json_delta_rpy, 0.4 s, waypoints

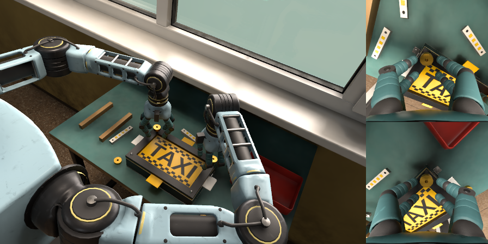R 465 -277 82, -1 0 -100, -69 -72 1, 34, tips 19 -25 131, 19 26 131, -19 25 131, -19 -25 131. L 462 -78 81, 0 0 -100, 54 -84 0, 35, tips 19 26 131, 19 -26 131, -19 -25 131, -19 26 131. Base. Camera -11 -420 731, 62 32 -72, 55 -83 10

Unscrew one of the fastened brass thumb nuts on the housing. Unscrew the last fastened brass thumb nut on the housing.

{"right": {"position": {"x": 18.3, "y": 4.9, "z": 0.0}, "rotation": {"roll": -0.1, "pitch": -0.2, "yaw": -61.8}, "thumb": {"thumb_x": 0.0, "thumb_y": -1.3, "thumb_z": -0.9}, "index": {"index_x": 0.0, "index_y": -0.3, "index_z": -0.1}, "middle": {"middle_x": 0.0, "middle_y": -0.5, "middle_z": 0.1}, "ring": {"ring_x": 0.0, "ring_y": -0.3, "ring_z": 0.0}}, "left": {"position": {"x": -0.5, "y": 18.9, "z": 0.0}, "rotation": {"roll": -0.1, "pitch": 0.5, "yaw": -61.6}, "grip": 0.31, "thumb": {"thumb_x": 0.0, "thumb_y": -0.2, "thumb_z": 0.0}, "index": {"index_x": 0.0, "index_y": 0.3, "index_z": -0.1}, "middle": {"middle_x": 0.0, "middle_y": 0.3, "middle_z": 0.0}, "ring": {"ring_x": 0.0, "ring_y": 0.1, "ring_z": -0.1}}, "base": {"forward": 0.0, "left": 0.1, "turn_left": 0.0}}
